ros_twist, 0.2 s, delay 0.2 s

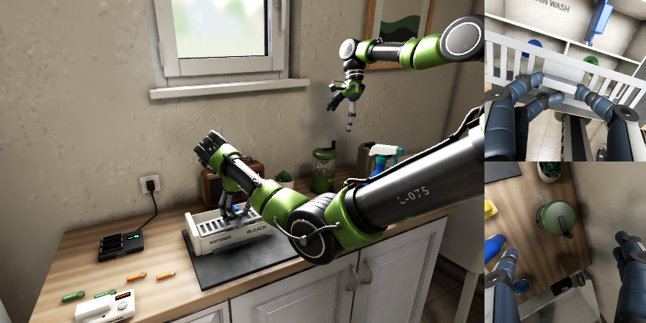R 817 -104 333, 38 5 -92, 92 -15 37, 126, tips 0 -75 146, 12 74 147, -12 74 147. L 660 371 111, 0 0 -100, 24 -97 0, 24, tips 0 20 143, 12 -35 148, -12 -7 141. Camera 5 574 533, 89 -30 -35, -33 -94 -5

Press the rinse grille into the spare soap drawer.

right_twist: {linear: {x: 0.000, y: 0.000, z: 0.000}, angular: {x: 0.00, y: 0.00, z: 0.00}}
right_gripper: {position: 0.126}
right_thumb: {thumb_x: 0.000, thumb_y: 0.000, thumb_z: 0.000}
right_index: {index_x: 0.000, index_y: 0.000, index_z: 0.000}
right_middle: {middle_x: 0.000, middle_y: 0.000, middle_z: 0.000}
left_twist: {linear: {x: 0.038, y: 0.003, z: -0.020}, angular: {x: 0.12, y: -0.07, z: 0.00}}
left_gripper: {position: 0.008}
left_thumb: {thumb_x: 0.000, thumb_y: 0.000, thumb_z: 0.000}
left_index: {index_x: 0.000, index_y: 0.000, index_z: 0.000}
left_middle: {middle_x: 0.000, middle_y: 0.000, middle_z: 0.000}
